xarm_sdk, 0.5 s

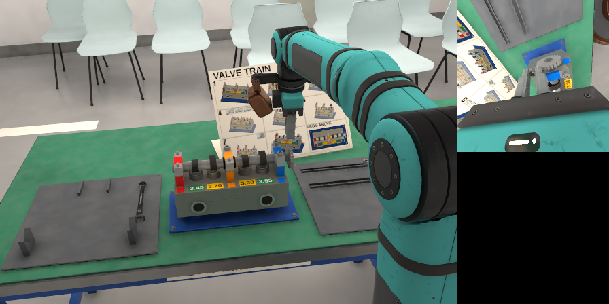R 663 95 969, 0 -1 -100, -100 2 0, 12. Camera -269 224 1500, 85 3 -53, 0 -100 -5
arm.set_servo_cartesian([662.6, 94.5, 969.5, -180.0, -0.4, -91.2])
arm.set_gripper_position(96)

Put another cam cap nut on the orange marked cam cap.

arm.set_servo_cartesian([612.0, 195.2, 1004.2, -180.1, 0.0, -26.1])
arm.set_gripper_position(0)
